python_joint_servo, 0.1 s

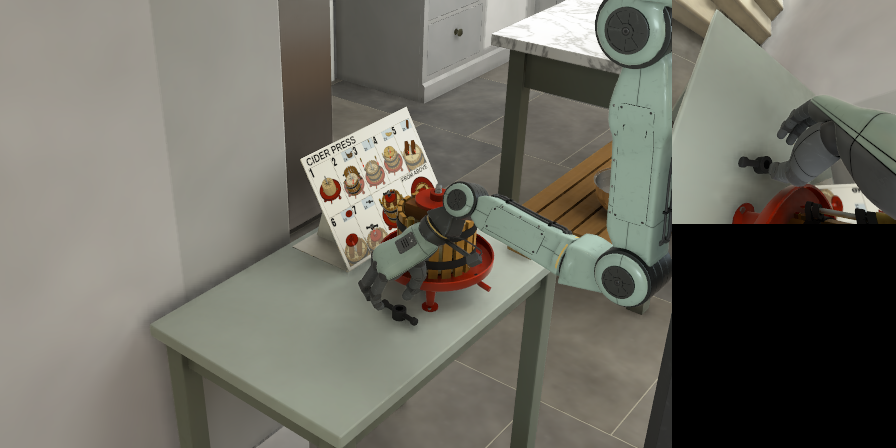R joints 6 -12 109 27 -66 -72, 490 37 63, 26 -18 -95, 57 82 0, 43, tips 19 25 149, 31 87 150, 8 88 149, -14 48 80. Torso joints 694. Base. Camera -346 1256 1072, 54 -68 -49, -79 -62 -2
arm.servo_j([0.113, -0.203, 1.898, 0.466, -1.149, -1.251])
arm.gripper.move(0.043)
arm.move_thumb(0.019, 0.025, 0.149)
arm.move_index(0.031, 0.087, 0.150)
arm.move_middle(0.008, 0.088, 0.149)
arm.move_ring(-0.014, 0.048, 0.080)
torso.move(0.694)
base.move(0.000, 0.000, 0.000)

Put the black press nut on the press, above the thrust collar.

arm.servo_j([0.137, -0.203, 1.865, 0.485, -1.131, -1.290])
arm.move_thumb(0.019, 0.025, 0.148)
